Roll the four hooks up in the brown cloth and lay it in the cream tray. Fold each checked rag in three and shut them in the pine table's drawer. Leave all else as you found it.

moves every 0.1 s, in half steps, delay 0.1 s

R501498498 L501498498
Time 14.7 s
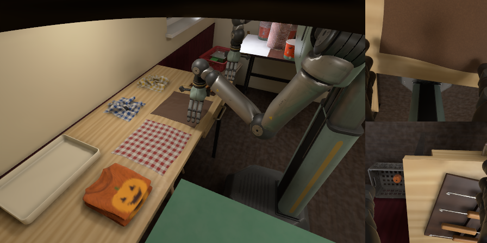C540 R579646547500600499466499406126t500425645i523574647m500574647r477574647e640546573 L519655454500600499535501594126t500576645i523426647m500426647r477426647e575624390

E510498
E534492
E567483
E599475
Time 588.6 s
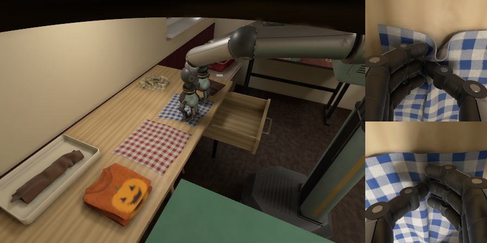C540 R526662492502600499590498456000t500493643i523508646m500510646r477508646e597560489 L507663453501600500410501543002t500508643i523491646m500488646r477491646e548552404

R505494502t500491501i500506500m500505500r500506500 Lt500510502i500492501m500495501r500494501
Rt500496501i500502500m500502500r500502500 L503500498t500507501i500494501m500496501r500496501
Rt500495500i500505500m500504500r500505500 Lt500510501i500490501m500492501r500492501
Rt500498500i500502500m500502500r500502500 L503500498499500498500t500507501i500494501m500495501r500495501
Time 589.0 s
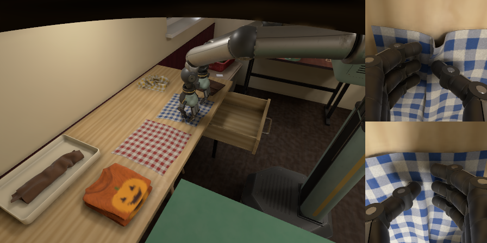C540 R526662492502600499590498456013t500484645i523514647m500514646r477514646e597560489 L507663453501600500410501543013t500516644i523485646m500486646r477486646e548552404

Rt500495500i500505500m500505500r500505500 Lt500510501i500491501m500491501r500491501
Rt500498500i500502500m500502500r500502500 Lt500507501i500494501r500494500
Rt500495500i500505500m500505500r500505500 Lt500510501i500491501m500490500r500491500
Rt500498500i500502500m500502500r500502500 Lm500494500
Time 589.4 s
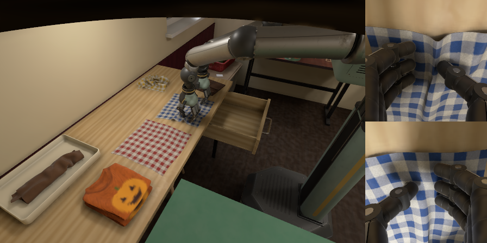C540 R526662492502600499590498456020t500481645i523518647m500518647r477518646e597560489 L507663453502600499410502543029t500524645i523477647m500477647r477477647e548552404

Rt500495500i500505500m500505500r500505500 Lt500510500i500491500m500492500
Rt500498500i500502500m500502500r500502500 Lm500498500r500499500
Rt500495500i500505500m500505500r500505500 Lt500510500i500491500m500497500r500497500
Rt500492500i500507500m500507500r500507500 Lt500512500i500489500m500494500r500494500
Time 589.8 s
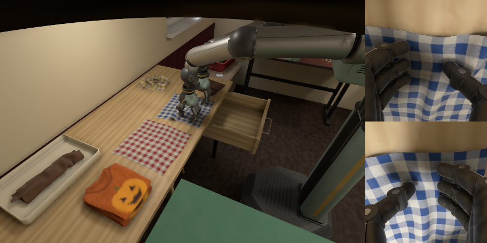C540 R526662492502600499590498456027t500477645i523522647m500522647r477522646e597560489 L507663453502600499410502543041t500531645i523471647m500472647r477474647e548552404

Rt500489500i500510500m500510500r500510500 Lt500513499i500488499m500492499r500491499
Rt500489500i500510500m500510500r500510500 Lt500511499i500489499m500491499r500491499
Lm500493500r500492500
Lt500501500i500499500m500501500r500501500
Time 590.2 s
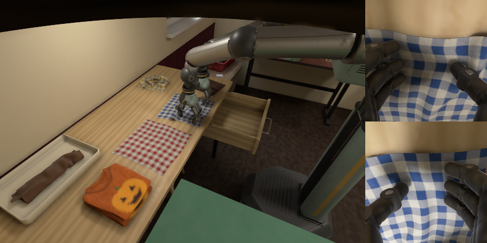C540 R526662492502600499590498456047t500467645i523532647m500532647r477531647e597560489 L507663453502600499410502543058t500541644i523460646m500465646r477466646e548552404

Rt500498500 Lt500491500i500506501m500506500r500506500
Lt500485499i500509500m500509499r500509499
Lt500485499i500509500
Lm500505500r500505500
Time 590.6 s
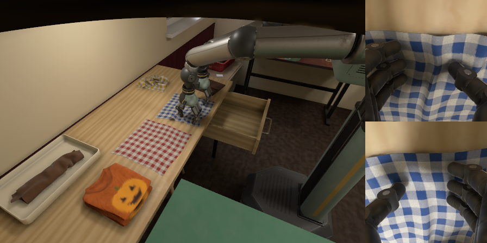C540 R526662492502600499590498456052t500465645i523534647m500534647r477534646e597560489 L507663453502600499410502543046t500534644i523464646m500470646r477470646e548552404

L503498501i500505500m500504500r500504500
Lt500498501
Lt500500501m500502500r500502500
R507500501 L503500501t500503501i500500501m500498501r500498501
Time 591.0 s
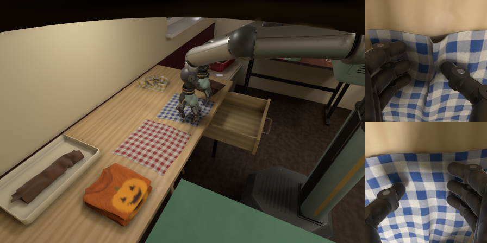C540 R526662492502600499590498456052t500465645i523534647m500534647r477534646e597560489 L507663453502600499410502543035t500527644i523469646m500474646r477475646e548552404

R507502501 Lt500505501m500495501r500495501
R506502499 L503502498t500506501i500499501m500494501r500493501
R506500499t500501500 Lt500503501i500501501m500496501r500496501
Rt500505500i500497500m500498500r500498500 L503504498499500498500r500497500
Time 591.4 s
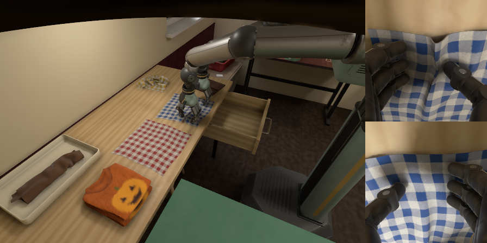C540 R526662492502600499590498456052t500465645i523534647m500534647r477534646e597561488 L507663453502600499410502543043t500531645i523469646m500471646r477471646e548552405

R507500501499500498500t500509498i500495499m500495499r500495499 Lt500498500i500503500m500501500r500501500
Rt500512498i500494499m500494499r500494499 Lt500496500i500502500m500502500r500502500
R506500499t500511498i500494499m500493499r500494499 Lt500492498i500504499m500505499r500505499
Rt500509499i500494500m500494500r500494500 L504506500499500498500t500488497i500505499m500506499r500506499
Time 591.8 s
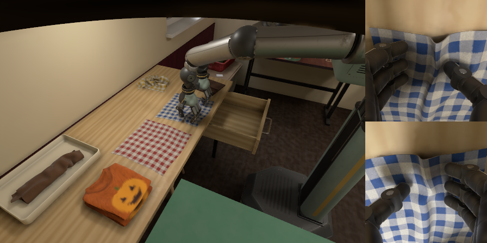C540 R526663492503600499590497456037t500474643i523529646m500529646r477529646e597562487 L507663453502600499410503543041t500530645i523471646m500471647r477472646e549552405

Rt500507499i500494500m500494500r500494500e500502500 Li500506499m500506499r500506499
R507498501499500498500t500506499i500494500m500495500r500494500 Lt500491498m500505499r500505499
Rt500506499i500494500m500495500r500494500 Lt500494499i500505500m500505500r500505500
R506498499m500495499 L503504498499500498500t500495500i500505500m500505500r500504500
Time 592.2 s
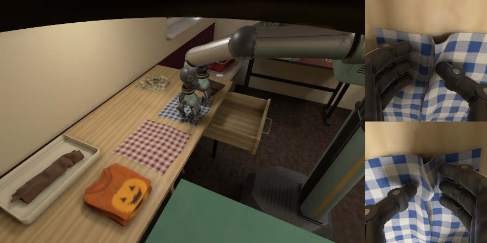C540 R527663492504600498590496456025t500480643i523523646m500523646r477523646e597562486 L507663453503600498410504543026t500520642i523475645m500476645r477477645e549553406

Rt500505499i500495499m500495499r500496499 Lt500496500r500504500
Rt500503500m500496500r500497500 Lt500496500i500504500m500504500r500504500
R507498501498500501500t500504500i500496500m500496500r500496500 Lt500496500i500504500m500504500r500504500
Ri500497500e499498507 Lt500496500i500504500m500504500r500504500
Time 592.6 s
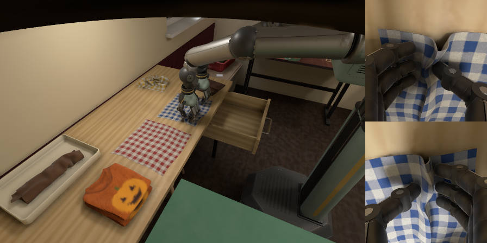C540 R527663492504600498590496457015t500485642i523518645m500518645r477518645e597562487 L507663453504600498410505543016t500515642i523480645m500481645r477482645e550553407

Rt500504499i500497500m500497500r500496500e499496507 L503504498499500498500t500496499i500504500m500504500
R507498501499500498500i500497500m500497500r500496500 Lt500496499i500504500m500504500r500504500
Rt500502500e500500500 Li500504500
Rt500500501m500499500r500499500 Lt500497500m500503500r500503500
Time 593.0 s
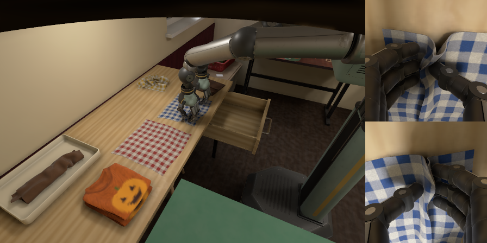C540 R527663492505600497590495457008t500488642i523514645m500514645r477514645e597561488 L507663453505600497410506543008t500511642i523484645m500486645r477486645e550554409

Rt500498502i500500501 Lt500499500
R506498499t500497502m500501501r500501501 Lt500501502i500500501m500501501r500500501
Lt500503502m500499501
Rt500498501 Lt500504502i500499501
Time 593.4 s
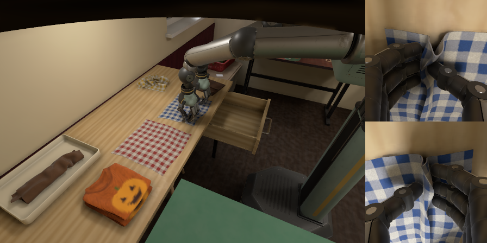C540 R527663492505600497590495457011t500486643i523514646m500515646r477514646e597560488 L507663453505600497410506543007t500511643i523486645m500487645r477487645e550554409

Rt500498501
hold
Rt500498501r500501500 Lt500504502m500499501r500499501
Rt500499501i500499500m500498500r500499500 Lt500503502i500500501m500500501r500500501
R507500501501500502500t500501500m500499500 Li500498501m500498501r500498501
Rt500505498i500498499m500497499r500497499 Lt500498500i500501500m500501500r500501500
R507500501t500508497i500496499m500496499r500495499 Lt500494498i500503499m500503499r500503499
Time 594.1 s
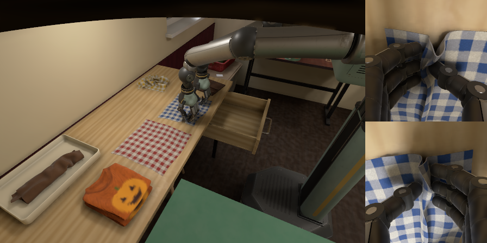C540 R527663492504600498590496457009t500487644i523513646m500514646r477514646e597559489 L507663453505600498410506543007t500512643i523486646m500487646r477487646e550554408

R507500501i500496499 Lt500493498i500504499m500504499r500504499
Rm500497499 Lm500504499r500504499
R506498499t500504499i500497499m500497499r500497499 Lt500495498
L503504498i500502500m500504500r500502500
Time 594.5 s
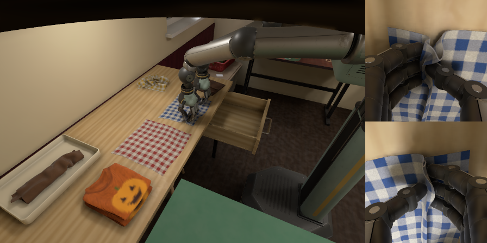C540 R528663492504600498590495457001t500492642i523510645m500511645r477510645e597559490 L507663453505600497410506543001t500507642i523489645m500488645r477490645e550554408

Ri500498500 Li500502500r500502500
Lm500504499
Rt500503499r500499500 Lt500496499
Rt500504499i500499500m500496499 Li500501500m500505499
Lr500502500
Ri500499500r500499500 Li500501500
Ri500499500r500498500 Lt500495498
Rm500495499 Li500501500m500506499r500502499
R505496502i500499500 L505502497i500501500
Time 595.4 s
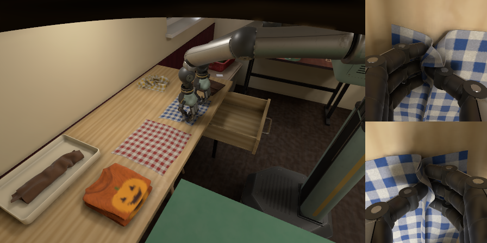C540 R528663492504600498590496457001t500493642i523507645m500512646r477508645e597559490 L507663453505600497410506543001t500507642i523491645m500488646r477492645e550554409

R505490502501500502500t500504499 L505494497501500502500
R506482503i500499500 L504486495502500503500i500501500
R505474502501500502500t500505498m500494498r500498499 L504478495502500503500r500502500
R505470502501500502500i500498500 L505470497502500503500
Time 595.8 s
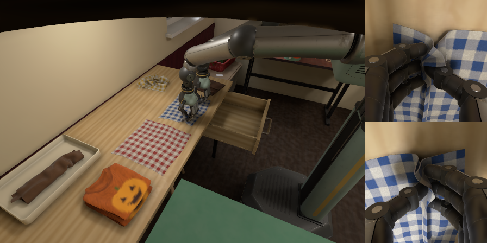C540 R527660492503600498590496457000t500494643i523507645m500512646r477507645e597556492 L507662453504600498410504543000t500507642i523492645m500489646r477493645e549552406

R505470502 L505468497502500503500i500501500m500506498
R505468502499500503500e502486515 L505468497502500503500t500494498
R506468503t500505498e502488515 L505468497502500503500
R507466505502500503500e500482521 L505466497502500503500
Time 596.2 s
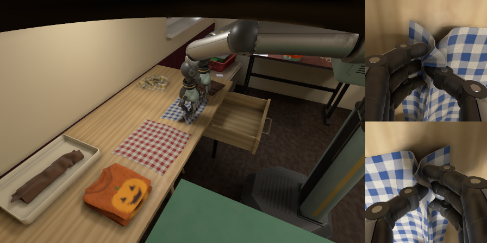C540 R527653492501600498590498457000t500494643i523505645m500512646r477506644e597549498 L508654452501600500410501543000t500507643i523493645m500488647r477494645e546545399

R508462502504500503500 L506460499500500504500i500501500m500507498
R510456501504502503500 L508456498501500506500r500502500
R511452503503500505500m500493498 L509450500501500506500t500494497r500502499
R513448502503500505500 L509448500500500504500
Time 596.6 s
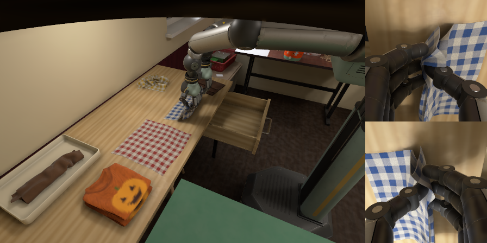C540 R528644492498600501590503457000t500494643i523505645m500512646r477506644e598541505 L509645452497600501410497544000t500507643i523494645m500488647r477494645e545539394

R514446504502500503500 L511444503500500504500t500493497
R514444504504500503500 L513442502500500504500
R516442505504500503500r500498500 L514444501501500506500
R517444502502500503500 L514446501501500506500
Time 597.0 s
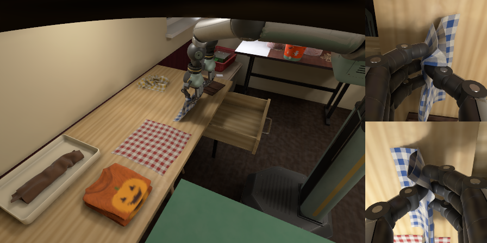C540 R530632493495600504590506457000t500494643i523505645m500512646r477506645e600532511 L511633453493600502410493544000t500506643i523494645m500488647r477494645e545531390

R518448504502500503500 L517448502500500504500i500501500
R519454505505500504500t500506498 L518452504500500504500
R519460505505500504500 L518458504500500504500
R519470505502500503500i500499500 L517470502500500504500
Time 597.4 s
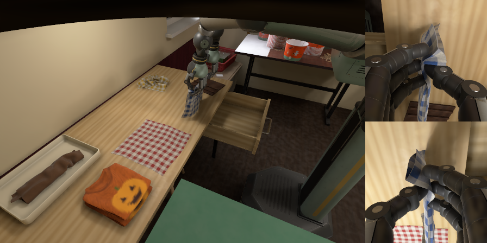C540 R533622494491599507590511457000t500494643i523505645m500512647r477506645e604525517 L514623454489599502411489544000t500506643i523494645m500488647r477494645e545525387

R521478505502500503500m500492498 L520478503501500506500
R523486505502500503500t500506497r500498499 L523486504
R526494506504500503500r500497499e512484514 L525494504502500503500
R533500507504500503500i500499500e513482516 L532500505502500503500e502494503
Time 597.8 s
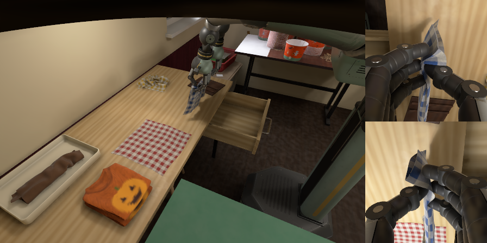C540 R537619495489599508590513458000t500494643i523504645m500512647r477506645e606522520 L517620455486599503411486543000t500506643i523494645m500488647r477494645e545524386

R539500508502500503500 L540500506500500504500
R536500507t500507497 L538500506
R522500506
Rm500491497 L505500502
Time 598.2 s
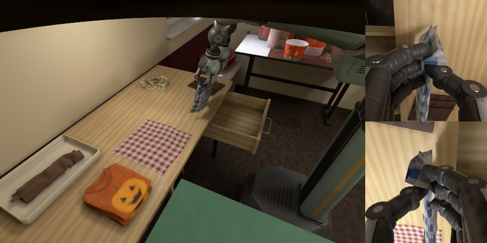C540 R544619496487599510589516458000t500494643i523504645m500512647r477505645e610519525 L524620456483599504411483543000t500506643i523494645m500488647r477494645e546522386

hold
hold
hold
R527500503501500502500 L527500503501500502500
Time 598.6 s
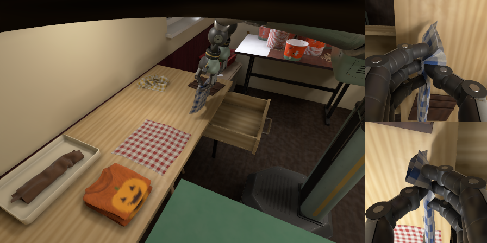C540 R544619496487599510589515458000t500494643i523503645m500512647r477505645e610519526 L524620456484599504411484543000t500506643i523494645m500488647r477494645e546522386

R550500509 L550500507502500503500
R561502512502500503500 L560502510
R563502511 L563502511500500504500
R565504510501500502500 L564504508
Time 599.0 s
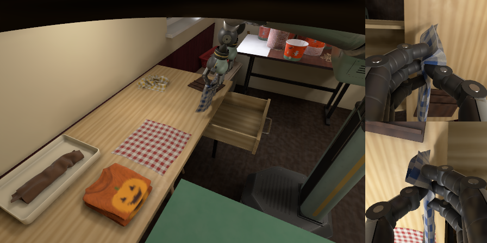C540 R554620498485598511589518458000t500494643i523503645m500512647r477505645e614518532 L534621458482598505412481543000t500506643i523494645m500488647r477494645e546522387

R565504510502500503500 L564506508501500502500
R564504508e526494527 L564506508502500503500e506494527
R561504507503500501500 L565504505e512476534
R561504507504500503500 L561504503501500502500e513482536
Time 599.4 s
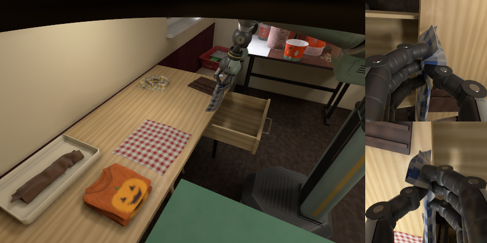C540 R567621500483598512589520458000t500494643i523503645m500512647r477505645e621516539 L548622460479598506412478543000t500506643i523494645m500488647r477494645e547522391

R557506505 L557506503499500503500e508496530
R554506502501500502500 L553508500499500503500e507500528
R547508502501500502500 L547508499502500503500
R542510497501500502500 L542512497
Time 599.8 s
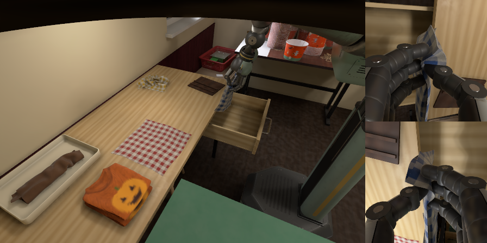C540 R579622501481597514588523459000t500494643i523503645m500512647r477505645e626516544 L559623461477597506413476543000t500506643i523494645m500488647r477494645e549519398

R539516497 L538516495
R539524497 L537524496
R537530496 L537530496
R537538496 L537538493
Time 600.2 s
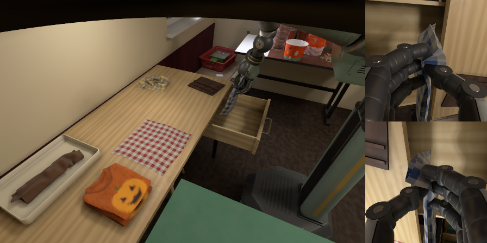C540 R587627500481597514588523459000t500494643i523503645m500512647r477505645e628518546 L568628461476597506413475543000t500506643i523494645m500488647r477494645e550521403

R537542496501500502500 L536544494
R537546496 L534546495
R534546495e490532499 L531546494501500502500
R531548494 L531550494
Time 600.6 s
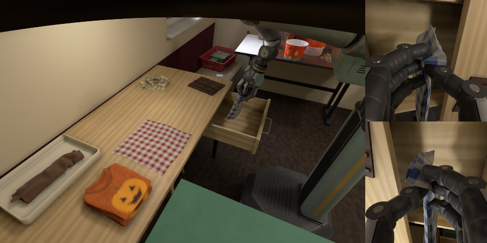C540 R595636500480597514588524459000t500494643i523503645m500512647r477505645e627525547 L575637460476597506413475543000t500506643i523494645m500488647r477494645e551528410

R529546495 L528546493
R528544496 L527544494
R525540495501500502500e498548505 L524540494
R522534495e508552510 L522534495
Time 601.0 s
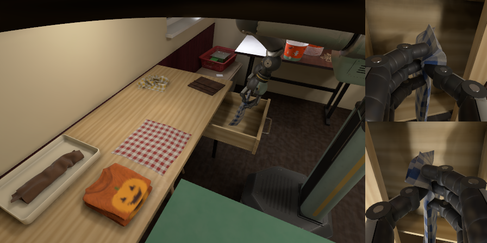C540 R601648499480597514588524459000t500494643i523503645m500512647r477505645e625536548 L582649459475597506413475543000t500506643i523494645m500488647r477494645e553539417

R519526497e512542509 L516526496501500502500
R511514499 L510516497m500508498
hold
hold
